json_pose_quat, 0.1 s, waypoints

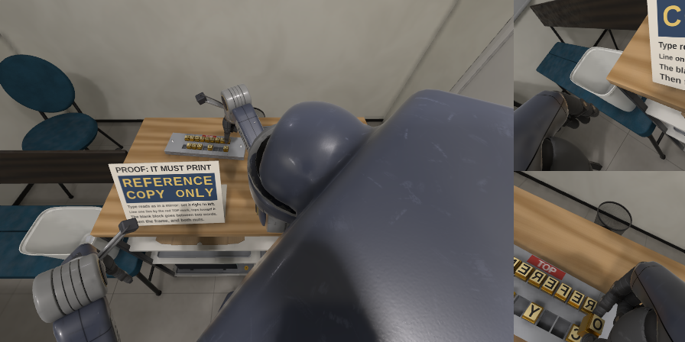R 427 -511 78, 12 27 -95, 39 -90 -21, 9, tips 15 30 124, 15 63 126, 6 44 67, -10 41 60, -22 40 54. L 429 4 97, 0 0 -100, -100 0 0, 96, tips 15 12 123, 21 -106 124, 4 -106 125, -13 -107 122, -28 -104 102. Base. Head -62 54. Camera 67 -66 639, 27 -52 -81, -88 -47 0
{"right": {"position": [0.427, -0.511, 0.078], "rotation": [0.124, -0.970, -0.188, -0.087], "gripper": 0.009, "thumb": [0.015, 0.030, 0.124], "index": [0.015, 0.063, 0.126], "middle": [0.006, 0.044, 0.067], "ring": [-0.010, 0.041, 0.060], "little": [-0.022, 0.040, 0.054]}, "left": {"position": [0.429, 0.004, 0.097], "rotation": [0.000, 0.707, -0.707, -0.001], "gripper": 0.096, "thumb": [0.015, 0.012, 0.123], "index": [0.021, -0.106, 0.124], "middle": [0.004, -0.106, 0.125], "ring": [-0.013, -0.107, 0.122], "little": [-0.028, -0.104, 0.102]}, "base": [0.000, 0.000, 0.000], "head": [-1.083, 0.943]}

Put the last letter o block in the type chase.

{"right": {"position": [0.444, -0.496, 0.072], "rotation": [0.124, -0.970, -0.189, -0.090], "gripper": 0.000, "thumb": [0.015, 0.034, 0.124], "index": [0.016, 0.057, 0.124], "middle": [0.006, 0.043, 0.067], "little": [-0.021, 0.040, 0.054]}, "left": {"position": [0.429, 0.004, 0.098]}, "head": [-1.081, 0.942]}
